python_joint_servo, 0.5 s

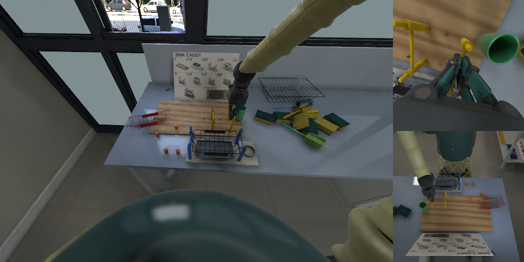R joints 145 5 19 112 -24 -38 26, 671 -90 98, -1 0 -100, 11 -99 0, 5. Torso joints 480. Camera 127 13 575, 64 11 -76, 16 -99 0
arm.servo_j([2.539, 0.088, 0.337, 1.963, -0.416, -0.669, 0.457])
arm.gripper.move(0.005)
torso.move(0.480)

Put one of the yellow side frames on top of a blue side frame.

arm.servo_j([2.741, 0.161, 0.371, 2.042, -0.387, -0.813, 0.451])
arm.gripper.move(0.000)
